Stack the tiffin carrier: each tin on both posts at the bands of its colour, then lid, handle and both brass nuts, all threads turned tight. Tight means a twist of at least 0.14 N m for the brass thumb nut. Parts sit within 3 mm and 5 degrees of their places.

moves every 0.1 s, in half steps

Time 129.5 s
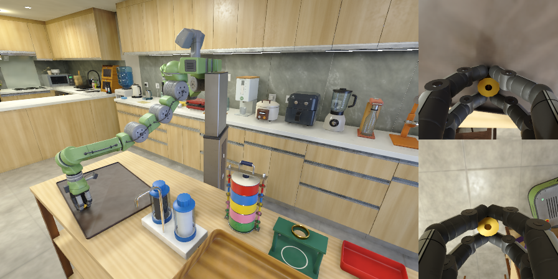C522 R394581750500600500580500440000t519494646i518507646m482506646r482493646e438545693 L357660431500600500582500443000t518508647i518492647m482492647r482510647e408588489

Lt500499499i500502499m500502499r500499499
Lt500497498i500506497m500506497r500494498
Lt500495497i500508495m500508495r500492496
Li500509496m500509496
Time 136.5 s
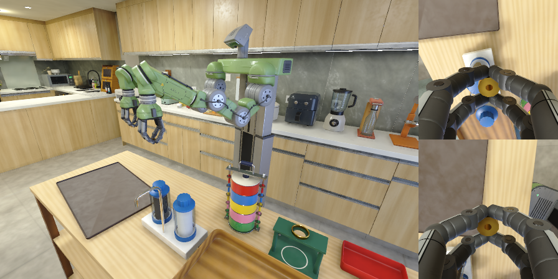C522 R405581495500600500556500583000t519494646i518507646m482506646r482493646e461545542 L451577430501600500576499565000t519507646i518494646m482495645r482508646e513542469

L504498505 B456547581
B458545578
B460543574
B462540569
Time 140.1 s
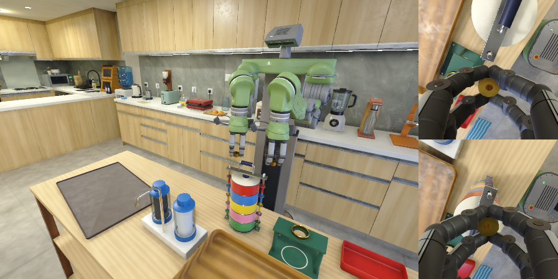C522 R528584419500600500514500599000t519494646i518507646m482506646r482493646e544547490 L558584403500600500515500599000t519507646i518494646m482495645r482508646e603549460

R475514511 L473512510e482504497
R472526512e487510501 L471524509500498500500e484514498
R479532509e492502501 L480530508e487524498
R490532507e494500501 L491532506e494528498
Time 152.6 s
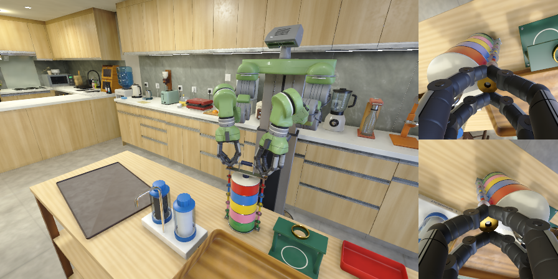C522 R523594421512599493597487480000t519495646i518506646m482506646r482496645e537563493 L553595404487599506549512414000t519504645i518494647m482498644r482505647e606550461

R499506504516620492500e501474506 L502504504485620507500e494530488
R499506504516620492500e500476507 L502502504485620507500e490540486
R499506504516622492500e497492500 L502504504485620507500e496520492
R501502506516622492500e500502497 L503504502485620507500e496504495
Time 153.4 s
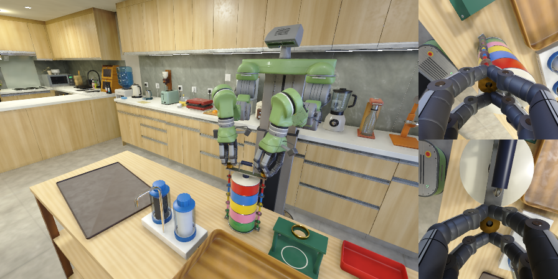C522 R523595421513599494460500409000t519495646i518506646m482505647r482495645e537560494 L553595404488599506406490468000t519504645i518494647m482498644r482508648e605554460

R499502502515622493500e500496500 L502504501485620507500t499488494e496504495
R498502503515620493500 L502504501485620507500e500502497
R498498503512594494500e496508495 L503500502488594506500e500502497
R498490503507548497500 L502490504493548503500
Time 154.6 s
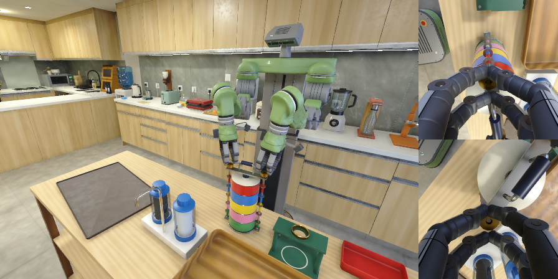C522 R522593421512599494526490404000t519495647i518505646m482505647r482495645e538553496 L553593404488599507447500415000t519504646i518494647m482498644r482507648e604558458

R500496503484380508500t499504498i500495498m500494497r500503499 L502496501513380492500t500499499i500507497m500501500r500492496
R502498504487380508500t500503498i500496498m500496497r500502499 L502498504514380490500t500500499i500505497m500499500r500493496
R500494503486382510500t500503498i500496498r500502499e499504492 L502496504516382492500r500494497e503472502
R502500504484382508500i500496498e499518492 L502500504516382492500m500501499
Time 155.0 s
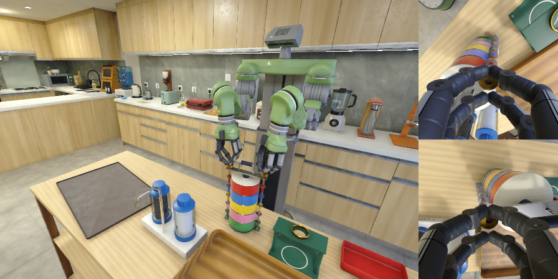C522 R522593421512599494591487460000t519494647i518506647m482506646r482493646e538552496 L553593404488599507531511406000t519507646i518494647m482494646r482506647e604558458

R502500504484380508500t500503498m500495498 L500498503515380493500i500505498
R502500504487380508500 L502500504515380493500
R502496501485382507500i500496498 L502496501513380492500
R502500504485380507500 L502500504516382492500i500505498
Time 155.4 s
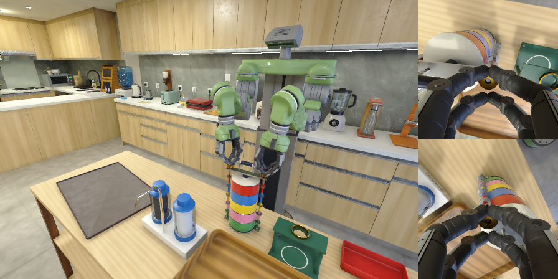C522 R522593421512599494588492546000t519493647i518506646m482506646r482493646e538549496 L553593404488599506593514466000t519507646i518494647m482493645r482506647e604561458

R502500504484380508500i500497498m500496498r500503498e497534490 L502498504516382492500e504462508
R502498504484382508500e495544487 L502498504515380493500e507460510
R502500504484380508500e496524492 L500498503513376492500t500499499e504482505
R502498504484380508500r500503499 L502500504516378492500e498504496
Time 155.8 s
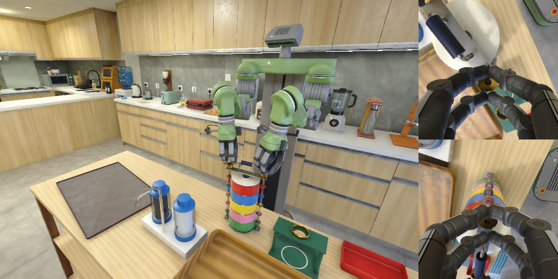C522 R522593421512599493521504598000t519494646i518506646m482506646r482493645e538554496 L553593404488599506586507551000t519507645i518494647m482493645r482506647e605556459

R500500503484380508500e497496498 L502498504515380493500i500504498e496504495
R500498503485380507500e496500495 L502498504515380493500i500504498e498502496
R502500504485382507500e498500496 L502498504515380493500m500502499
R500496503484382508500e500494497 L502496501514380490500e496508492
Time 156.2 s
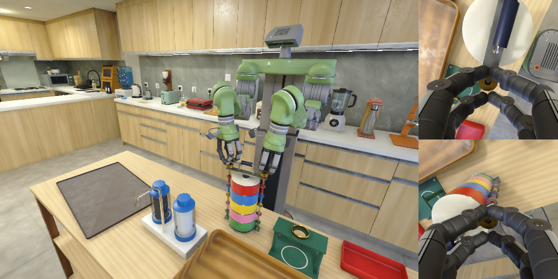C522 R522593421513599493439513578000t519494646i518507646m482506646r482493646e538553496 L553593404487599506515496599000t519507645i518494646m482493645r482506647e605557459

R500498503488406506500 L503498502512408494500
R500496503493452503500 L502496504505454496500r500496498
L502502504
hold
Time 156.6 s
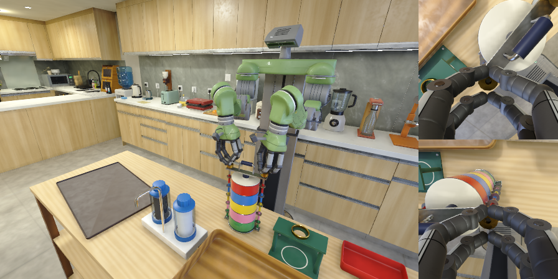C522 R522593421513599493417515554000t519494646i518507646m482506646r482493646e538552496 L553593404488599506484492598000t519507645i518494646m482493645r482506647e604558458

Rt500502499i500497499
R502504504 L502504504499500502500
R502514504500500503500 L503512502
R502516504504526501500 L503514502498526503500
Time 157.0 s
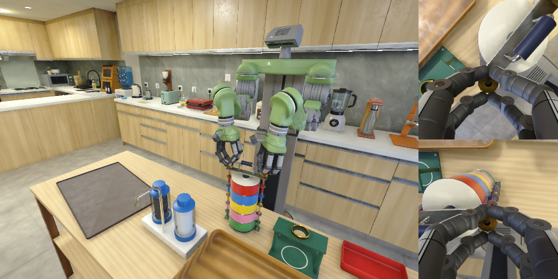C522 R522595421512599493418514555000t519493646i518507646m482506646r482493646e538553496 L553595404487599506486492599000t519507645i518494646m482493645r482506647e604560459

R500508503508574496500 L503506502491574506500
R500504503513608492500t500508496i500490495m500489495r500510495 L500504503487606508500
R500504503516618492500t500514493i500482491m500482490r500517491 L500504503485618507500t500493498i500512495m500510496r500489495
R500502503516620492500t499515493i500481491m500480490r500518491 L502502504485622507500t500488495i500519490m500517492r500481490e502472504
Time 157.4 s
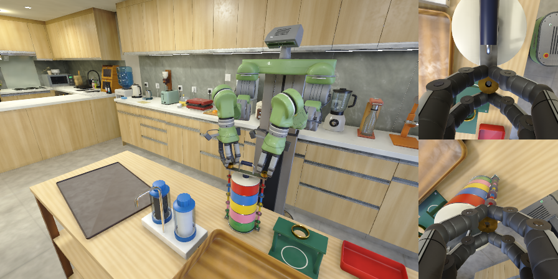C522 R523595421512599493479509597000t519494646i518505645m482505646r482494645e538557495 L553595404487599506558502581000t519506645i518494646m482494645r482506646e605558459

R500502503515622493500 L502502504485622507500t500488494i500521489m500518491r500480489
R500502503515622493500e496516495 L503502502485620507500e498490499
R499502504516622492500m500480490r500517492 L502502501485618507500t500489495
R498502503516620492500t500514493i500481490e496506492 L502502501485618507500e498500496
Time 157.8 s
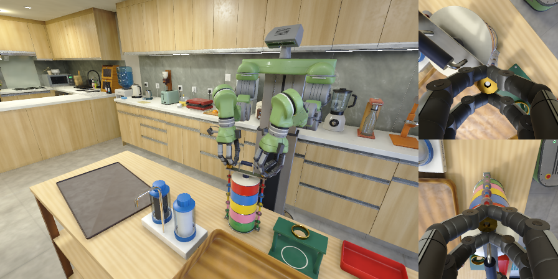C522 R523595421512599493562498578000t519495646i518505646m482505646r482495645e538561494 L553595404487599507599512507000t519504644i518494646m482495645r482505646e605554460

R498504503516620492500e496500495 L500502503484620508500m500518491r500480489e498506496
R498504503517622493500t500515493i500480490r500517492e497496498 L502502504484620508500t499489495i500522489e498504496
R498504503517622493500m500479489e500498497 L503502502485618507500e498500496
R498504503516622492500e498500496 L502502501485618507500e498500496
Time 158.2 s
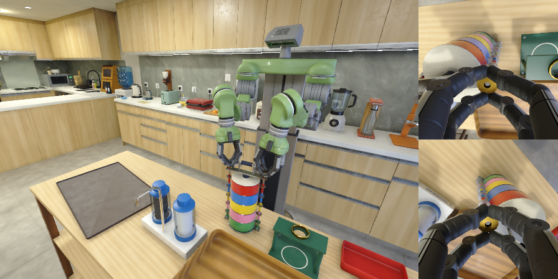C522 R523595421512599493599488502000t519495646i518505646m482506646r482495645e537560494 L553595404488599507567514427000t519504645i518494647m482495645r482505646e605554460

R499504504516620492500e498502496 L500500503484620508500e497500498
R499504504516622492500e498500496 L502500504484620508500e497504498
R501504506516622492500m500481490e497500498 L503502502484618508500e497506498
R501504506516622492500e497502498 L502502504485620507500e497502498
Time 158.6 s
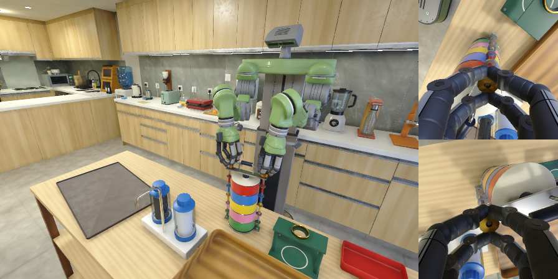C522 R522595421512599493563487423000t519495646i518505646m482505646r482497644e537560494 L553595404488599507486505401000t519504645i518494647m482495645r482505646e605554460

R499504504516620492500e496502495 L502502504485620507500e497500498
R500502503516620492500e498502496 L503502502484620508500e498502499
R500502503516622492500e500502497 L503502502484620508500t500488494r500479489e500504497
R500502503516622492500m500479489e498502496 L503502502485618507500e500502497
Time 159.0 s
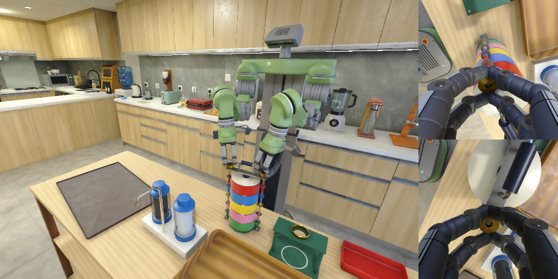C522 R523595421513599493481496402000t519496646i518503645m482506647r482496645e537560494 L553595404488599506415493449000t519505645i518494647m482496645r482506646e605554460

R499502504516622492500r500516492e498502496 L503502502485618507500m500517492e500502497
R499502504515620493500e498498499 L502502501484620508500e500504497
R499504504515620493500 L503504502484620508500e501502498
R499498504512596494500e498512496 L503498502488592506500e500500497
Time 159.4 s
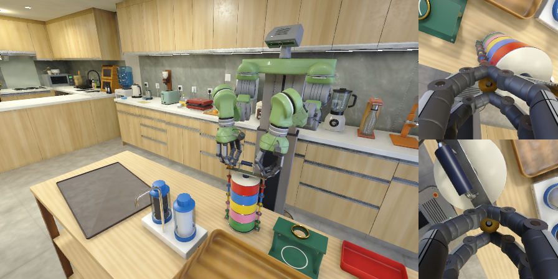C522 R523595421512599493413507450000t519495647i518503645m482506647r482496645e537561494 L553595404488599506406486532000t519504645i518494647m482496645r482506647e605554460

R498490503507550497500i500483491 L502490501493546503500
R498486503499488502500 L500484503501486498500
R502488504492428504500t499513493i500485492m500481490r500514493 L500486503509428494500t500489495i500520490m500516492r500481490
R502494504488394506500t499514493i500483491m500479489r500516492e499472504 L502494504513394492500t500488494i500521489m500518491r500479489
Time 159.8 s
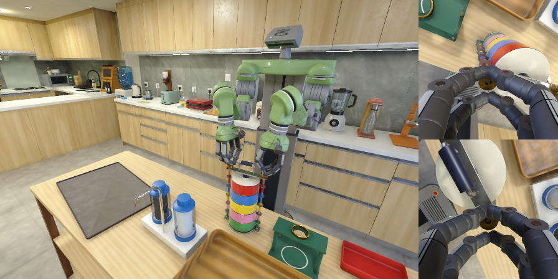C522 R522593421513599494426505433000t519494647i518504646m482506647r482496645e537559494 L553593404488599506401488509000t519505646i518494647m482495645r482505647e605554460

R502496504485382507500t500515492i500481490m500478488 L502498504515382493500
R502498504484382508500e499488502 L502500504515380493500e496508495
R502500504484382508500e500502497 L502500504515380493500e498498496
R500498503484380508500e498504496 L500498503513382492500e498496496
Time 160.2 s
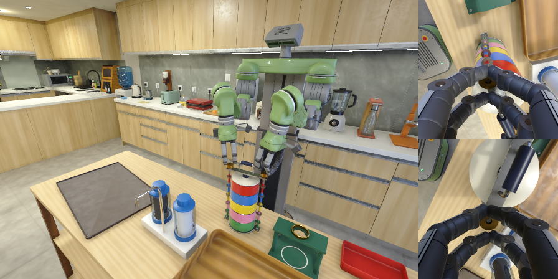C522 R523593421513599493504493400000t519494647i518504646m482506647r482496645e538556495 L553593404488599507430496429000t519505646i518494647m482495645r482505647e605556459

R500500503485380507500t499512494i500485493m500483491r500512494e496504495 L500500503514382490500t500491495i500517491m500514493r500483491e496498495
R500498503485380507500t499505497i500496498m500493496r500502499e495500494 L502498501516380492500t500498499i500507497m500503498r500494497e497498493
R500498503486380510500t499503498i500497499m500495497r500501499e496498495 L503498502516380492500t500499499i500505498m500502499r500495498e497500493
R502498504486382510500i500497499r500501499e501498496 L502498504515380493500t500499499m500502499r500496498e498502496
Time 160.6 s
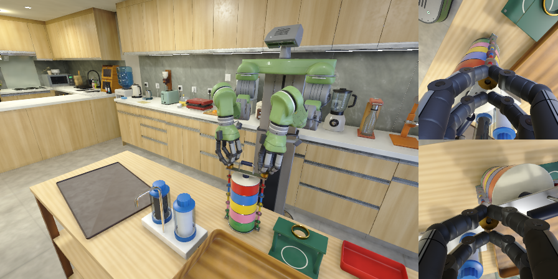C522 R522593421512599494580486441000t518493647i518505646m482506647r482494645e537556495 L553593404488599507510508401000t519506646i518494647m482493646r482506647e604556459

R502498504484382508500t500504498i500497499e501500496 L502498504515380493500e498500496
R502498504485380507500t500504498e497500498 L502498504516380492500e498500496
R502498504485380507500e498498496 L502498504516382492500i500504498e496500495
R500500503484380508500e496498495 L500498503514382490500t500498499e498500496
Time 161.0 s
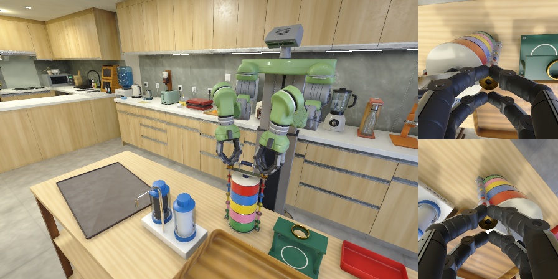C522 R522593421513599494596489525000t518493647i518506646m482506646r482493645e537556495 L553593404488599507583514446000t519507646i518494647m482493646r482506647e605556459

R500500503484380508500m500496498e498500496 L502500501514380490500e500500497
R502500504486382510500e498502496 L502498504515380493500e500500497
R502498504486382510500t500503498e501500496 L502498504515380493500e500502497
R502498504484380508500i500498499r500502499e501500496 L502498504515380493500e498502496
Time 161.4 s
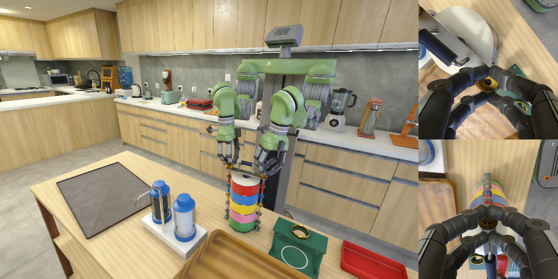C522 R522593421512599494542501591000t518493647i518505646m482506646r482493645e538556495 L553593404487599507595510531000t519507646i518494647m482493646r482506647e605556459

R502498504485380507500e495500497 L503498502515382493500m500502499e498500496
R500498503485380507500e498500496 L503500502516382492500e498500496
R500498503484380508500i500498499e496500495 L502500504516380492500e498500496
R500498503484380508500e500500497 L500498503513380492500e497504498
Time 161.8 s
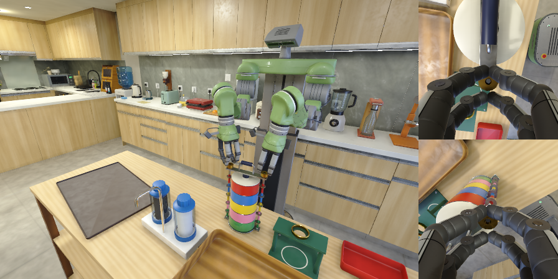C522 R522593421512599494457511589000t518493646i518506646m482506646r482493645e538556495 L553593404487599507537498593000t519507646i518494647m482493646r482506647e605556459

R502498504484380508500 L502498504513380492500
R502498504488408506500 L502498504512406494500
R502498504493454503500e499482502 L502498504507454497500
Rr500503499
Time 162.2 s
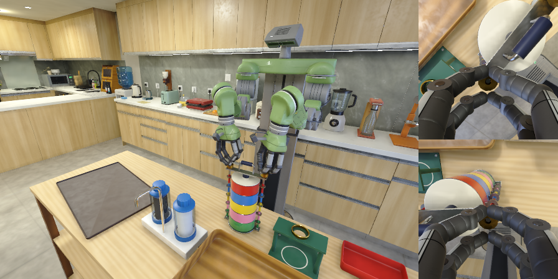C522 R522593421512599493417514554000t518493646i518506646m482506646r482493645e538554496 L553593404487599507484491598000t519507646i518494647m482493646r482506647e604558458

hold
hold
R500508503 L502508501
R500516503500508500500 L502516501497508500500t500499499
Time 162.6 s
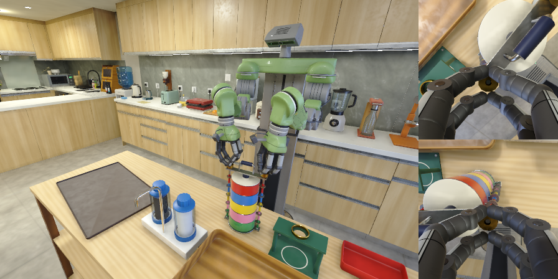C522 R522595421512599493417514554000t518493646i518506646m482506646r482493645e538554496 L553595404487599507485491598000t519507646i518494647m482493646r482506646e604559458

R502514504507546497500 L502512504493546503500
R502506504512588494500t500506498i500495498m500493497r500506498 L502504504489588505500t500496498i500507496m500506497r500493496
R500504503513610492500t500511495i500488494m500486493r500512495 L502504504485610507500t500490496i500515492m500514493r500485492
R500504503516616492500t500515493i500482491m500480490r500518492 L500502503485616507500t500487494i500521489m500519490r500480489
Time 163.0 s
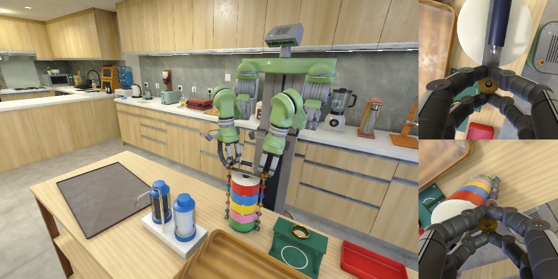C522 R522595421512599493466511593000t519494646i518505645m482506646r482494645e538558495 L553595404487599506546501589000t519505645i518494646m482494645r482505646e605558459

R500504503516618492500t500515493 L502502504485616507500m500518491
R500504503515616493500i500482491m500480490 L503502502487614508500
R499504504515616493500 L502502501487614508500e501488498
R499504504516616492500e497512493 L502502501485614507500e498496496
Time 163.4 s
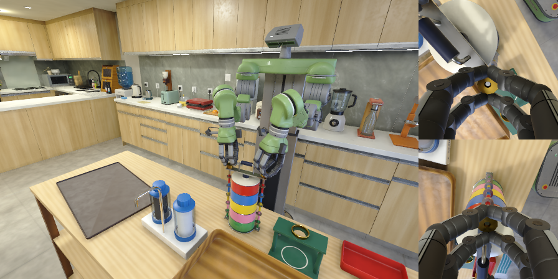C522 R523595421512599493548501588000t519494646i518505645m482506646r482495645e537562494 L553596404487599507596511524000t519504645i518494646m482494645r482505646e606555460

R498504503516616492500t499515493e497502493 L502502501485616507500t499488495i500521489m500519491r500480490e498498496
R498504503517616493500i500481491m500479489r500517492e500500497 L502502501485614507500e498498496
R498504503517618493500e497500498 L503502502485614507500e498500496
R498504503515616493500e500500497 L503502502485614507500e498504496
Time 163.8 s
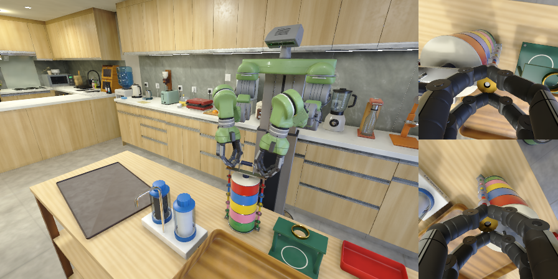C522 R523595421512599493597489522000t519495647i518505646m482506647r482496645e537562493 L553595404487599507581515443000t519504645i518493646m482496644r482504646e605554460

R498506506515616493500 L500502503485614507500i500522489m500516492
R498506506516616492500e498510496 L502502504485614507500e497500498
R499506504516616492500e495502497 L503502502485614507500e498506496
R498506506516616492500e500498497 L502502504485614507500e498506496
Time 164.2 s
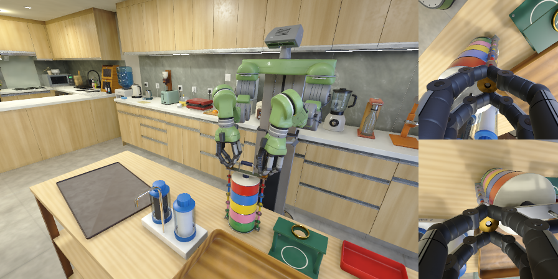C522 R522595421512599493580486442000t519494647i518505646m482505646r482498644e537563493 L553596404488599507511509401000t518504645i518494647m482497644r482505647e605554460

R499506504516616492500 L502502504485616507500
R502504504516616492500e496508492 L503502502484616508500e498502499
R499504504516616492500e498502496 L503502502486614510500e498508496
R499504504516618492500e497498498 L503502502485614507500t500488494r500478488e498508496
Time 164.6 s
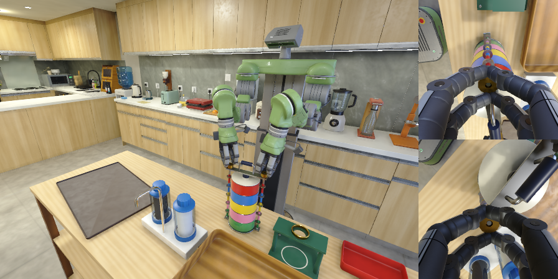C522 R522595421513599493510492401000t518494647i518501644m482506647r482498644e537563493 L553595404488599507433497426000t519504645i518494647m482498644r482507648e605554460

R500504503516618492500 L502502501485614507500
R500504503515608493500t500516492 L502504501488608506500e498502496
R499504502510570497500 L502502501492568504500
R499504502503528500500 L502504501496526502500
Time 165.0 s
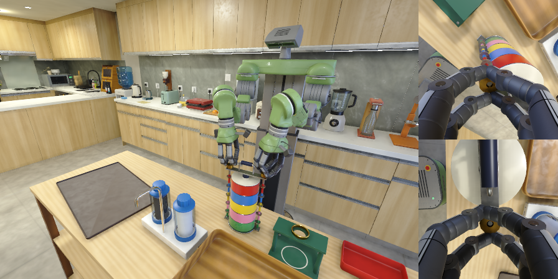C522 R523595421513599493450501413000t518492648i518499643m482506647r482499644e537564493 L553595404488599507403490479000t519503645i518495647m482498644r482508648e605554460

hold
hold
R496480502500498497500i500487493r500513493 L499480502501496498500t499490495m500514493r500477488
R492460504496492495500t500510494i500495497m500488493r500505497 L499460502503486500500t499497498i500513493m500505497r500486492
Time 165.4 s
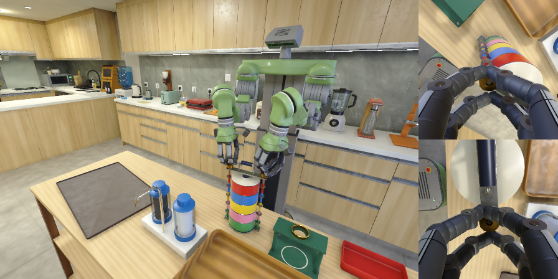C522 R522593421514599493451501413000t518492648i518501644m482506647r482499644e537563493 L553593404488599507403490478000t519504645i518494647m482498644r482507648e605553460

R481462506483472486500t500494497i500512501m500506498r500488501e470474515 L496462502508460503500t500511500i500495498m500489501r500504497
R475488514474456474500t500484499i500523503m500519500r500477503e455494525 L495478507517430504500t500520501i500482499m500478502r500517499
R479512512483466476500t500484500i500523503m500519500r500478503e461502514 L493486507524410505500t500519501i500480500m500479502r500519500e499508487
R490530507498484486500e481500499 L489488505528398505500e504518481
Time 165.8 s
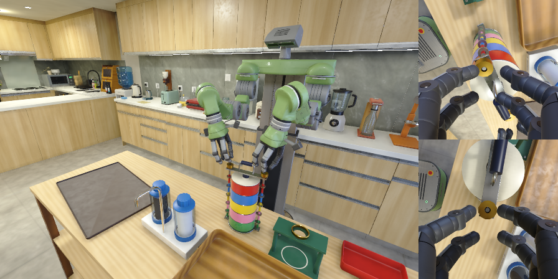C522 R518592422531594486472495404028t518477647i518521646m482522647r482478647e530559497 L551588405480597511428494431029t519523646i518478646m482478646r482522646e606552458

R499542502503494495500e493498495 L490490500532394503500e504518481
R503544500501498498500i500503500e498496499 L493492500536394501500e506518482
R504526501 L500494500535394495500e506514487
Re500504500 L508502503533394492500e508518496
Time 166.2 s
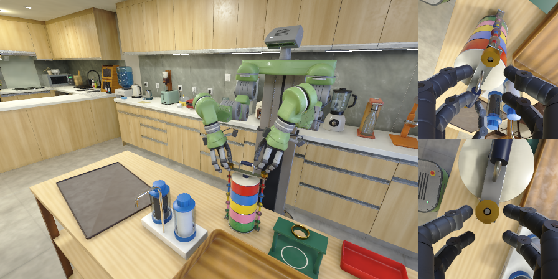C522 R518600421533594488473497404035t518475647i518526647m482526646r482474647e530560498 L549588404470594516499516401035t518525646i518474646m482474646r482526647e607556455

L510500503531394488500
L513502502529394486500e506516499
L513506499529394486500e506514502
L513506499531394488500
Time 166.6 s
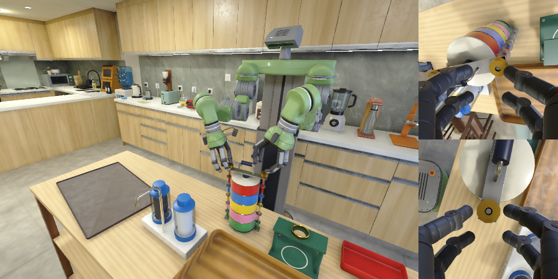C522 R518599422532594488473497404035t518475647i518526647m482526646r482474647e530560498 L551588404468594512569532435036t518525646i518474646m482474646r482526647e609560456

L514506498533394489500e506516499
L514504498531394490500e509510501
L514504500531392490500e508514503
Re498500496 L513504502533394492500e506516502
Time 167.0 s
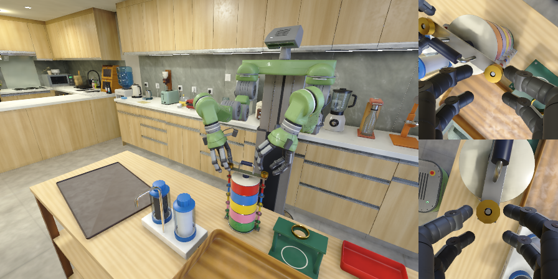C522 R518600422532594488473497404035t518475647i518526647m482526646r482474647e530560498 L554590403467594508594532511036t518525646i518474646m482474646r482526647e611564457

L513504499532394493500
L513502499532396493500e506514499
L512504501531406495500e504514501
L509502501527418497500e504510501
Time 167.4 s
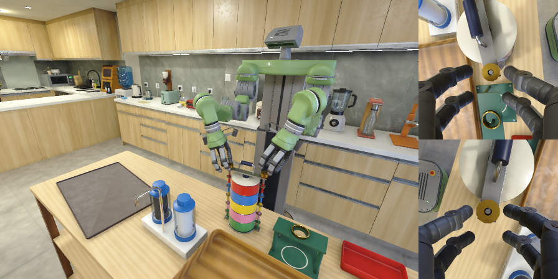C522 R518600422532594488473497404035t518475647i518526647m482526646r482474647e530559498 L556591402466594506562518576036t518525646i518474646m482474646r482526647e612567458

L508508503521436498500e503512502
R500496503 L505506506517450497500
L506514509515456496500
L505522511514460498500
